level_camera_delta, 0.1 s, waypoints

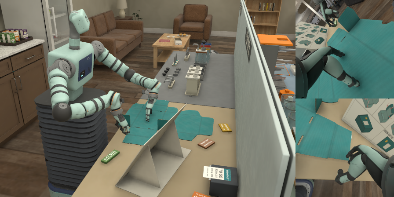R -151 832 1389, -21 93 29, 68 35 -65, 28, tips 13 11 91, 13 68 91, 5 36 62. L 5 866 1627, 1 100 -2, 25 1 97, 81, tips 14 10 102, 17 -88 105, 4 -94 103. Base. Camera 878, 0 41 91, 100 1 0

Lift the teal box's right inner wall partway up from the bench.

R529514460494500501501t500500500i500500500m500500500 L501514505502498501493t503496501i500497499m502525503 B500500500
